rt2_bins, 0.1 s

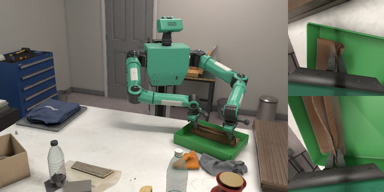R 508 126 874, -25 24 -94, 66 -67 -34, 8. L 682 293 877, -23 24 -94, 66 -68 -33, 7. Base. Camera 2057 -450 1687, -93 13 -35, 14 99 2

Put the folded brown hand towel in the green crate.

0 131 125 123 130 130 128 242 131 125 123 130 130 128 245 128 128 128
